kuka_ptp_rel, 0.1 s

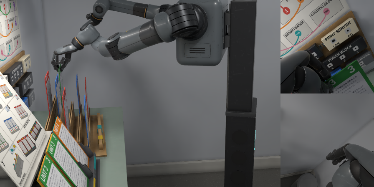R joints 58 61 -34 61 -128 71 -149, 723 -394 357, 0 0 -100, 91 -42 0, 96, tips 17 -13 122, 29 106 123, 6 107 125, -18 107 121. L joints 70 1 -62 49 11 -79 89, 732 -78 287, 24 6 -97, -88 -40 -24, 0, tips 16 -42 123, 24 -55 124, 6 -55 124, -13 -41 60. Torso joints 768. Base. Camera -176 1572 689, 29 -92 -28, -96 -29 -4

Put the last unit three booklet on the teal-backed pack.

R: PTP_REL {A1 0.06, A2 -0.02, A3 -0.02, A4 0.02, A5 -0.03, A6 0.07, A7 0.03}
L: PTP_REL {A1 1.23, A2 1.51, A3 0.33, A4 2.83, A5 1.67, A6 -2.31, A7 -0.64}
L: SET_ring({ring_x 0.0, ring_y -0.5, ring_z -1.2})
